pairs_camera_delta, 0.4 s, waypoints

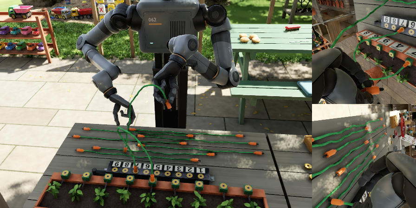R -151 87 1225, -2 100 -7, 100 2 8, 29, tips 17 24 123, 26 70 125, 6 70 124, -13 40 67. L 39 -12 934, 6 88 -46, 89 -26 -37, 5, tips 16 -34 124, 24 -57 125, 6 -53 124, -14 -42 57. Base. Camera 879, -4 -83 -56

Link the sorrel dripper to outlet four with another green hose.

R: position x=+25 y=+14 z=-21 rotation rx=-3.5 ry=-6.0 rz=+0.7 grip=+1 thumb thumb_x=+0 thumb_y=+1 thumb_z=+0 index index_x=+0 index_y=+0 index_z=+0 middle middle_x=+0 middle_y=+0 middle_z=+0 ring ring_x=+0 ring_y=+0 ring_z=+1 | L: position x=+0 y=+0 z=+0 rotation rx=+0.0 ry=+0.0 rz=+0.0 grip=-5 thumb thumb_x=+3 thumb_y=-19 thumb_z=-7 index index_x=-1 index_y=+11 index_z=-4 middle middle_x=+0 middle_y=+8 middle_z=-4 ring ring_x=+0 ring_y=+1 ring_z=+0 | base forward=+0 left=+0 turn_left=+0.0
